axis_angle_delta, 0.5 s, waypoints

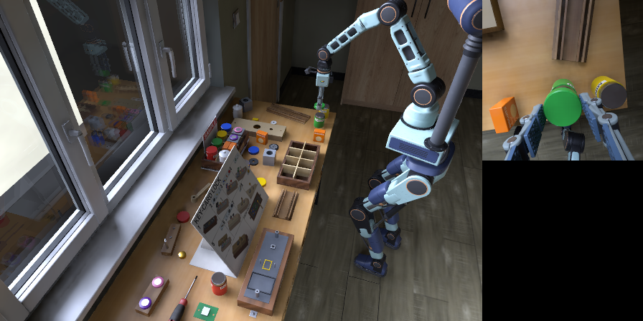R 514 -21 144, 0 0 -100, 39 -92 0, 53. Base. Camera -166 1540 1214, 46 -59 -66, -80 -59 -3

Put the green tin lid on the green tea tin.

position: -0.5 -0.1 -2.5; rotation: -1.00 -0.09 -0.02 0.5; gripper: 4.4
